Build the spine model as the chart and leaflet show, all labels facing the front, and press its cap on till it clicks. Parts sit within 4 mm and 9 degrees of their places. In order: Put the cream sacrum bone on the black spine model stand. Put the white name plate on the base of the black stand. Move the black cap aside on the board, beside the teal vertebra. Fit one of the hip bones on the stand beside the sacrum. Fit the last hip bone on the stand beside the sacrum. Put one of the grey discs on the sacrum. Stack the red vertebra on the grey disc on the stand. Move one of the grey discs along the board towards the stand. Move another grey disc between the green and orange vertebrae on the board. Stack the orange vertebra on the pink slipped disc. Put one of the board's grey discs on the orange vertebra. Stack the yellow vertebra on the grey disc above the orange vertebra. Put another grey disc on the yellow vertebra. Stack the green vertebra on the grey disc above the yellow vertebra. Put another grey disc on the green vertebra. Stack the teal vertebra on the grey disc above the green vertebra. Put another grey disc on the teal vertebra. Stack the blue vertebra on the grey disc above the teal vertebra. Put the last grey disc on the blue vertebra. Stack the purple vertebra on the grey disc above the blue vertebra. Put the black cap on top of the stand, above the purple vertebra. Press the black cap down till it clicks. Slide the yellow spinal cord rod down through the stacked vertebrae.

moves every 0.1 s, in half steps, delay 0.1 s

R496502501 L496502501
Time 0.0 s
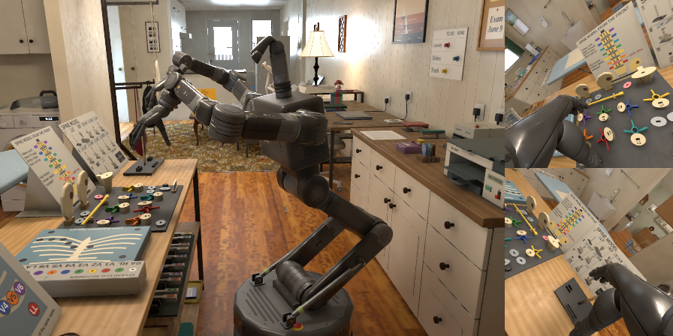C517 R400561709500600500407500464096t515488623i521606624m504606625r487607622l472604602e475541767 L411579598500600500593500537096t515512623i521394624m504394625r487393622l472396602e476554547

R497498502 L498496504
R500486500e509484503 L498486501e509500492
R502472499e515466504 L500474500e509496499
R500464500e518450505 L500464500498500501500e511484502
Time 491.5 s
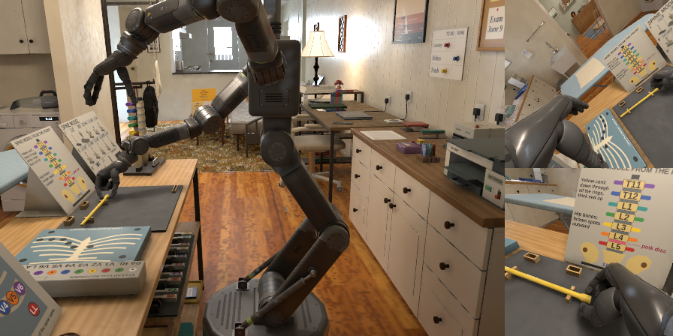C517 R363629609501587450400500498008t515530624i515563625m506544574r490540566l478539560e447573673 L401535541500600496600500498096t515512623i521394624m504394625r487393622l472396602e484473502

Rt500503500i501495500
Rt500503500i501495500
Rt500499500i500499500
Rt501512496i502487495m500500498r500500499l501500499
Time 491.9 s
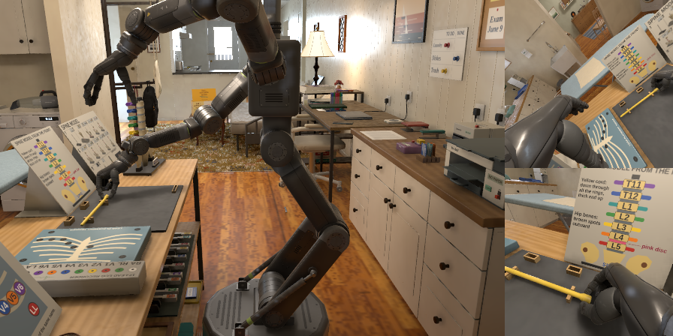C517 R363629609501587451400500498005t515532624i516559626m506544574r490540566l478539560e447573673 L401535541500600496600500498096t515512623i521394624m504394625r487393622l472396602e484473502

Rt503525490i505475488m500500497r500500497l501500497
Rt504533485i507469483m500500497
Ri506470483m500500497r500500497
Rt503532485i506469483m500500497r500500497l501501497
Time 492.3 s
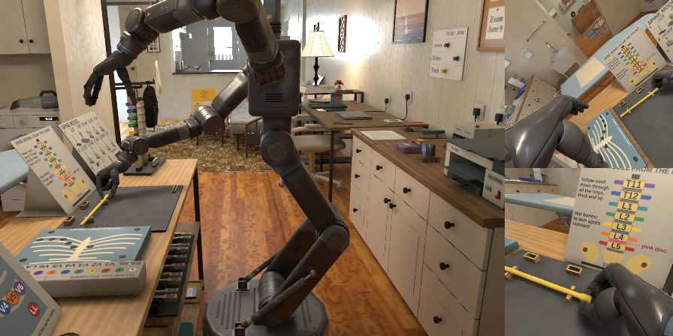C517 R363629609501587451400500498002t516534623i516557625m507544571r490540563l479539557e447573673 L401535541500600496600500498096t515512623i521394624m504394625r487393622l472396602e484473502

Rm500500497
Ri506469483m500500497r500500497
Rm500500497r500501497l500500498
R492508498
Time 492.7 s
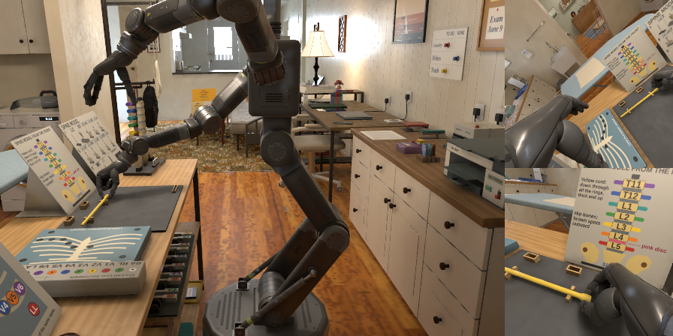C517 R363629609501587451400500498002t515534623i516557625m507544567r490540560l479540554e447573674 L401535541500600496600500498096t515512623i521394624m504394625r487393622l472396602e484473502

Rt504532485m500500497r500501497l500500498
hold
hold
R492502498m500501498r500501499l500501499
R490490500502498499500
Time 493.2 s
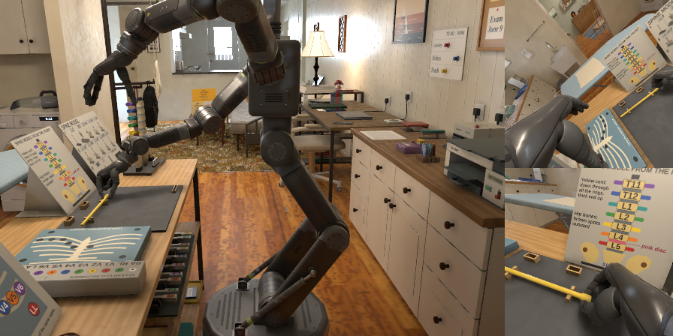C517 R363629609501587451400500498002t516534623i516557625m507544564r490541557l479540552e447573674 L401535541500600496600500498096t515512623i521394624m504394625r487393622l472396602e484473502

R491462508504496499500
R490436521507492500500r499501499l500501499e510512564
R491412543516484501500
R494398558523476501500
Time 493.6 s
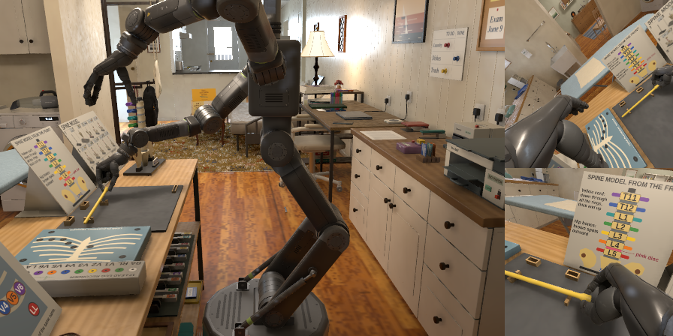C517 R363615614503590457400499493002t515534623i516557625m507545563r490543556l478541551e445571682 L401535541500600496600500498096t515512623i521394624m504394625r487393622l472396602e484473502

R495392567526472502500
R495394569527470503500
R495392569531468506500
R495392569532466507500
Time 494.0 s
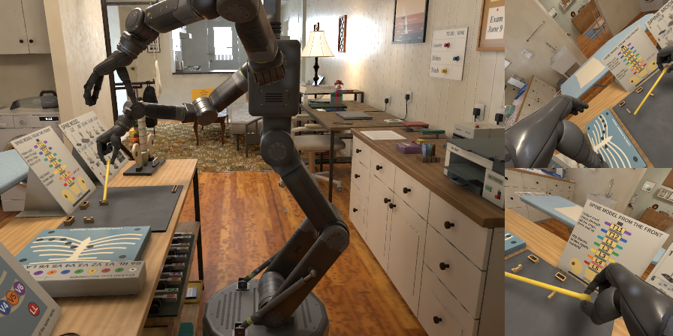C517 R364594627506596474403499475002t515534623i516557625m507545563r490543556l478542551e439562695 L401535541500600496600500498096t515512623i521394624m504394625r487393622l472396602e484473502

R495392569530464508500e481440574
R496392571530464511500e485436574
R496390571529464514500
R497392570530464516500
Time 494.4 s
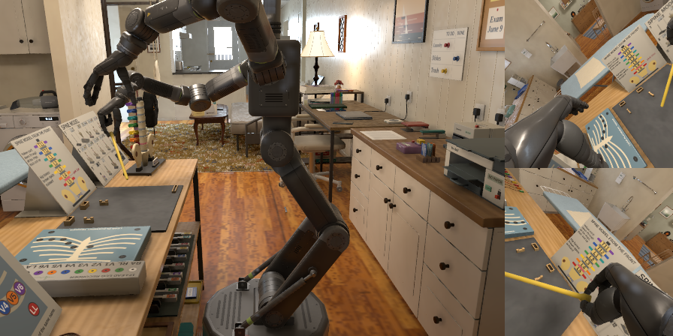C517 R364570643501600497412499452002t515534623i516557625m507545563r490543556l478542551e434548706 L401535541500600496600500498096t515512623i521394624m504394625r487393622l472396602e484473502

R497394570530464518500
R499392572526464521500
R499392572525464522500
R500394573524464525500
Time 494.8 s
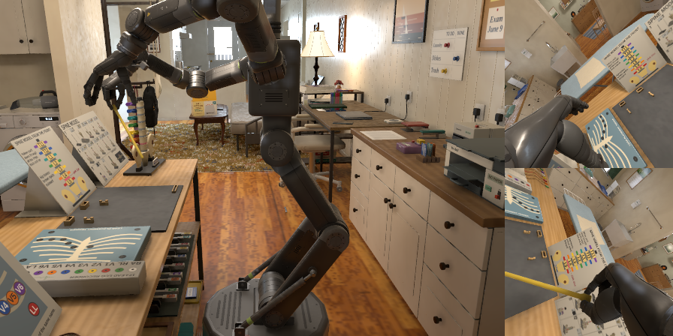C517 R364547658484597516428500431002t515534623i516557625m507545563r490543556l478542551e433536715 L401535541500600496600500498096t515512623i521394624m504394625r487393622l472396602e484473502

R500394573523464526500
R500394573520464525500
R500394573517464527500
R499396576515466529500
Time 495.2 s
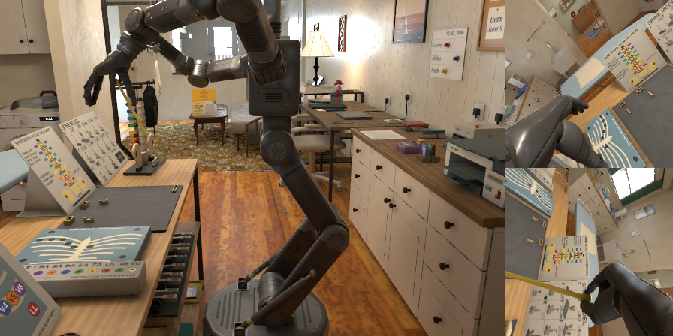C517 R365521676457587524451500413002t515534623i516557625m507545563r490543556l478542551e436526725 L401535541500600496600500498096t515512623i521394624m504394625r487393622l472396602e484473502

R499394579513466530500
R499394579512466531500
R499398583509468530500
R498402589508470529500
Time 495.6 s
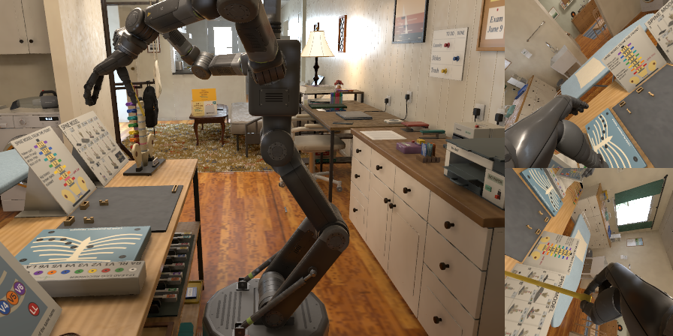C517 R365501690436574519471500404002t515534623i516557625m507545563r490543556l478542551e441518732 L401535541500600496600500498096t515512623i521394624m504394625r487393622l472396602e484473502

R498414599505470528500
R496432607505472528500
R496460607503476525500
R495484598501480519500
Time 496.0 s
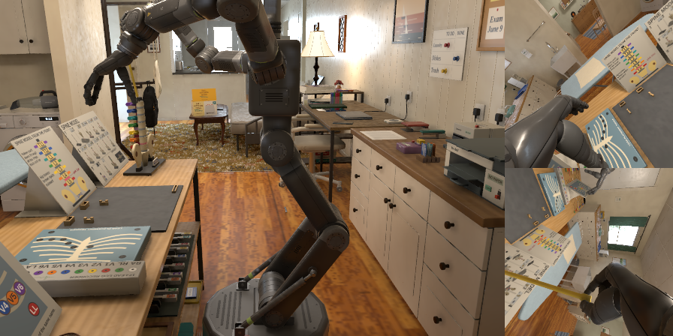C517 R365483713418557505494500400002t515534623i516557625m507545563r490543556l478542551e445513737 L401535541500600496600500498096t515512623i521394624m504394625r487393622l472396602e484473502

R494500575500486514500
R492502555500492510500
R492500530499496506500
R491498516
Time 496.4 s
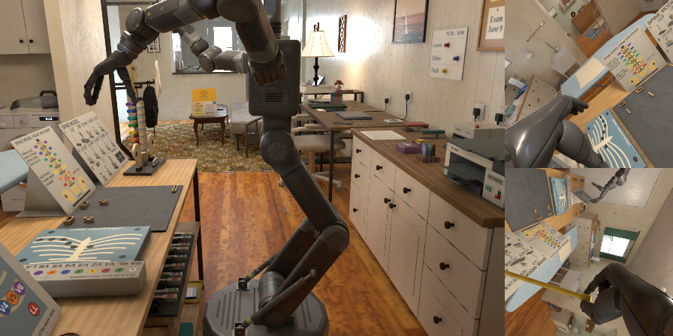C517 R365483724414551499502500400002t515534623i516557625m507545563r490543556l478542551e447513740 L401535541500600496600500498096t515512623i521394624m504394625r487393622l472396602e484473502

hold
R493500505500500500500
hold
hold
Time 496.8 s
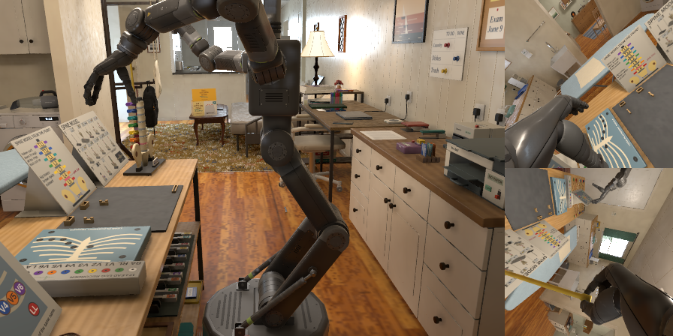C517 R365483725413550498502500400002t515534623i516557625m507545563r490543556l478542551e447513740 L401535541500600496600500498096t515512623i521394624m504394625r487393622l472396602e484473502

hold
R492502503
R493504505497500499500
R493506507493500500500
R493508507491500501500
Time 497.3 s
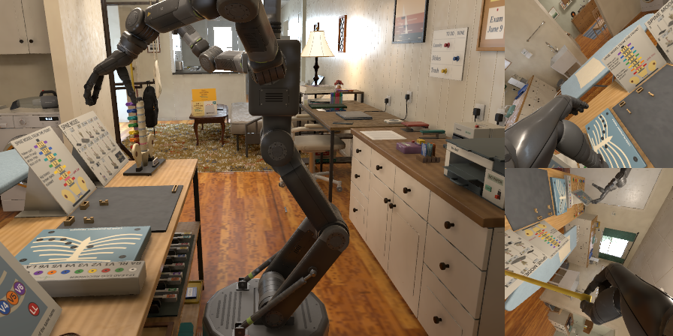C517 R365484726413550497502498400002t515534623i516557625m507545563r490543556l478542551e448514740 L401535541500600496600500498096t515512623i521394624m504394625r487393622l472396602e484473502

R492508506
R493504505497500499500t505532485
R492508503
R492516503
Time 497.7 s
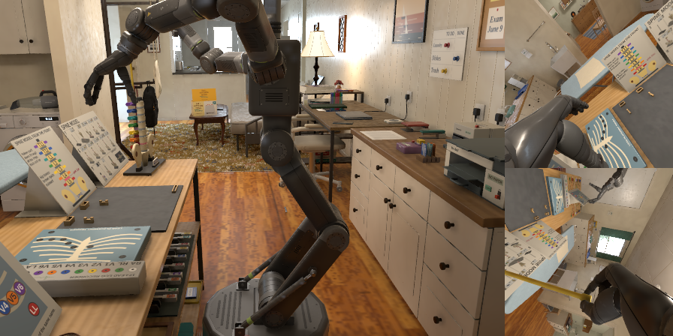C517 R365486726414550496502496400002t515534623i516557625m507545563r490543556l478542551e448516741 L401535541500600496600500498096t515512623i521394624m504394625r487393622l472396602e484473502

R492526503e542522536
R492530503e544528535
R493526505
R493516505
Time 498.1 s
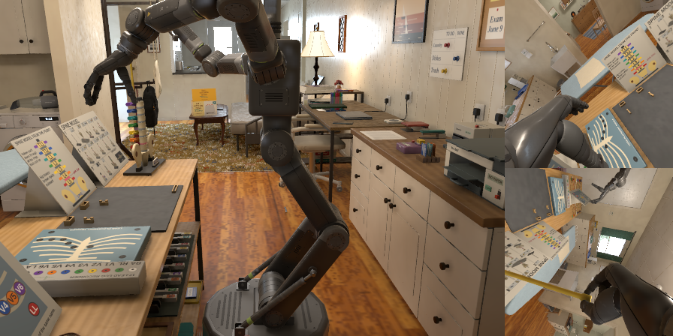C517 R365491726413550496502496400002t515534623i516557625m507545563r490543556l478542551e451520743 L401535541500600496600500498096t515512623i521394624m504394625r487393622l472396602e484473502

R492508503
hold
hold
hold
R492502503
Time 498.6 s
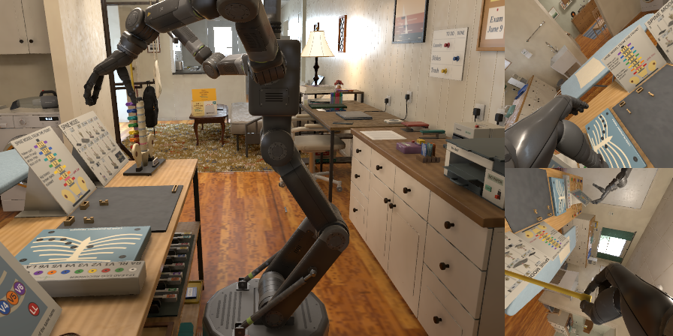C517 R365492726413550496502496400002t515534623i516557625m507545563r490543556l478542551e451521743 L401535541500600496600500498096t515512623i521394624m504394625r487393622l472396602e484473502

R490506502
R490510502
R492516503
R493530505
